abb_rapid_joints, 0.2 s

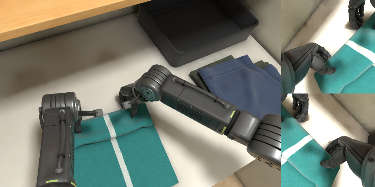R joints 39 2 -38 50 18 -60 28, 594 -55 18, -25 8 -96, 97 5 -25, 36, tips 13 14 105, 18 62 106, 4 63 105, -11 64 102, -23 66 92. L joints 47 7 -45 39 39 -53 4, 616 98 18, -26 -2 -97, -92 30 24, 36, tips 13 -13 105, 18 -61 106, 3 -63 106, -10 -63 102, -23 -63 92. Torso joints 840. Base. Camera 276 184 737, 41 -35 -84, -49 -87 13
T_ROB_R: MoveAbsJ [39.2,2.0,-37.6,49.9,18.3,-60.1,28.0], vmax, fine, tool0;
T_ROB_R: g_MoveTo 35.9;
T_ROB_R: Set_thumb [13.2,14.0,104.8];
T_ROB_R: Set_index [17.8,62.4,105.6];
T_ROB_R: Set_middle [3.7,62.6,105.2];
T_ROB_R: Set_ring [-10.6,63.5,102.4];
T_ROB_R: Set_little [-23.0,66.2,92.1];
T_ROB_L: MoveAbsJ [46.7,6.6,-44.6,39.0,39.5,-52.7,3.9], vmax, fine, tool0;
T_ROB_L: g_MoveTo 35.9;
T_ROB_L: Set_thumb [12.8,-13.4,104.8];
T_ROB_L: Set_index [17.8,-61.3,105.7];
T_ROB_L: Set_middle [3.4,-62.6,105.5];
T_ROB_L: Set_ring [-10.1,-62.7,102.4];
T_ROB_L: Set_little [-23.4,-63.4,91.6];
Set_torso [840.2];
Set_base [0.0,0.0,0.0];

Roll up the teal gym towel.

T_ROB_R: MoveAbsJ [39.3,1.9,-37.6,49.7,18.3,-60.0,28.0], vmax, fine, tool0;
T_ROB_R: g_MoveTo 26.6;
T_ROB_R: Set_thumb [12.1,18.7,104.8];
T_ROB_R: Set_index [17.8,56.4,105.6];
T_ROB_R: Set_middle [3.7,57.7,105.2];
T_ROB_R: Set_ring [-10.6,58.1,102.4];
T_ROB_R: Set_little [-23.0,63.3,92.1];
T_ROB_L: MoveAbsJ [46.9,6.4,-44.5,38.3,39.7,-52.5,3.5], vmax, fine, tool0;
T_ROB_L: g_MoveTo 26.2;
T_ROB_L: Set_thumb [12.8,-18.3,104.8];
T_ROB_L: Set_index [17.8,-54.9,105.7];
T_ROB_L: Set_middle [3.3,-57.6,105.4];
T_ROB_L: Set_ring [-10.1,-57.3,102.4];
T_ROB_L: Set_little [-23.4,-58.6,91.6];
Set_base [-0.2,0.0,0.0];
